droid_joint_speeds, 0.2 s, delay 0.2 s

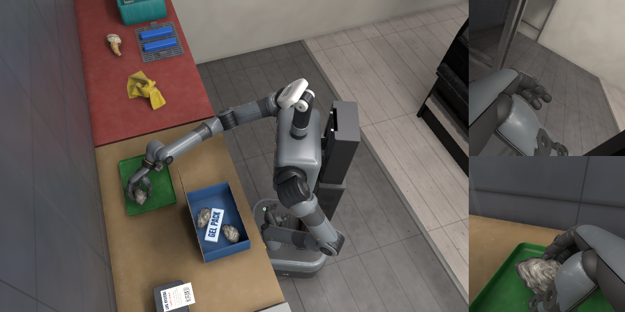R joints 63 10 -47 58 64 -42 31, 704 161 844, -15 57 -81, 92 38 10, 47, tips 17 13 124, 26 78 125, 6 76 125, -13 41 67. L joints -41 24 -28 104 81 -58 -37, 67 27 534, -60 -66 -46, -77 63 10, 65, tips 17 -6 124, 27 -87 125, 6 -87 124, -13 -40 67. Torso joints 551. Base. Camera 178 909 2343, 7 -55 -83, -99 -10 -2

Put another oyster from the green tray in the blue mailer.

[0.00, 0.00, 0.00, 0.00, 0.00, 0.00, 0.00, 0.53, 0.000, 0.000, 0.000, 0.000, 0.000, 0.000, 0.000, -0.015, 0.000, 0.000, 0.000, 0.000, 0.00, 0.00, 0.00, 0.00, 0.00, 0.00, 0.00, 0.32, 0.000, 0.000, 0.000, 0.000, 0.000, 0.000, 0.000, 0.000, 0.000, 0.000, 0.000, 0.000, 0.000, 0.000, 0.000, 0.00]
